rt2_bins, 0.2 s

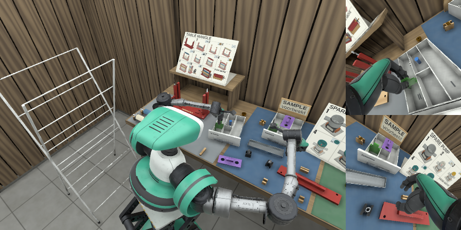R 644 -272 128, 0 -1 -100, 100 0 0, 40, tips 15 19 125, 24 74 125, 6 74 125, -10 40 66, -22 39 59. L 567 164 81, 3 2 -100, -83 -56 -4, 4, tips 15 -35 125, 23 -53 125, 6 -55 126, -10 -43 55, -22 -42 51. Base. Camera -230 -565 1022, 40 66 -63, 82 -57 -7

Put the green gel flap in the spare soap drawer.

0 128 128 128 128 128 128 149 128 128 128 128 128 128 128 128 128 128 128 128 128 128 128 128 128 124 128 128 128 255 128 128 128 128 128 128 128 128 128 128 128 128 128 128 128 128 128 128
